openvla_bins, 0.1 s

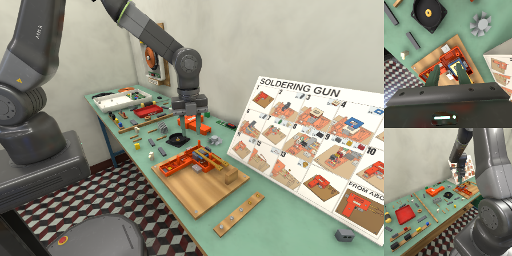R -3 11 600, 5 89 46, 99 -11 11, 38. Base. Camera 402, -5 -88 -47

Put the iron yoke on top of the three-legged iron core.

113 121 142 128 123 125 88 128 128 128
